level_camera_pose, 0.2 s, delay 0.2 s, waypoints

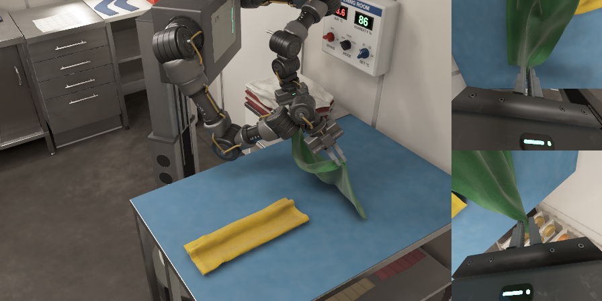R 318 906 1206, 57 80 -17, 81 -51 29, 10. L 217 919 1484, 21 97 -8, -96 19 -19, 6. Base. Camera 1959, -2 58 82, 100 4 0
R580726552557580483581449529010 L554730621521597492404519481006 B500500500

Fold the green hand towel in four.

R572721546558579482581446523006 L557724619524597494403524492007
